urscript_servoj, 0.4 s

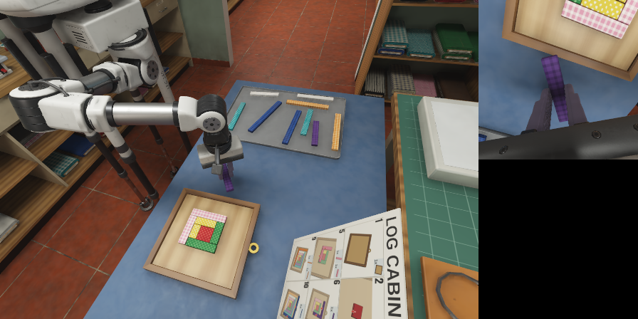R joints 75 107 -92 114 -74 81 79, 666 -134 91, 0 1 -100, -67 -74 -1, 20. Torso joints 592. Base. Camera 958 -429 638, -40 50 -77, 84 54 -9
servoj([1.3167, 1.8726, -1.6019, 1.9896, -1.2981, 1.4184, 1.3858])
rq_move(208)
set_torso([0.592])
set_base([0.000, 0.000, 0.0000])

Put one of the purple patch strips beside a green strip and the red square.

servoj([1.2948, 1.8682, -1.6613, 1.7582, -1.2917, 1.4312, 1.4660])
rq_move(255)
